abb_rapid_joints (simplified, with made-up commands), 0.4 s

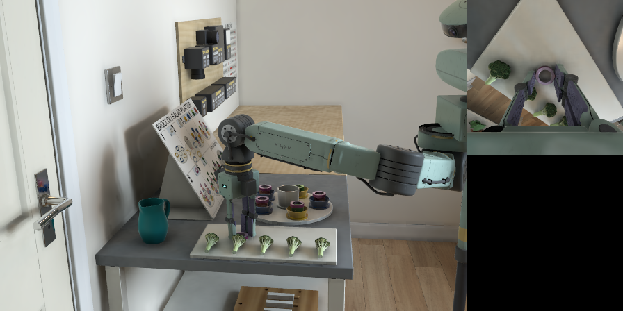R joints -64 103 82 89 77 98 21, 744 170 31, 0 0 -100, -74 -67 0, 35. Torso joints 533. Base. Camera 647 1368 545, 9 -96 -26, -100 -8 -3
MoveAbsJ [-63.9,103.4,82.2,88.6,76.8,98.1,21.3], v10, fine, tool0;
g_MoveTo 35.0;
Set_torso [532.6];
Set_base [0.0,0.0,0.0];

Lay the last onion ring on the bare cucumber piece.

MoveAbsJ [-63.8,103.7,81.9,88.4,76.5,98.4,21.4], v10, fine, tool0;
g_MoveTo 29.7;
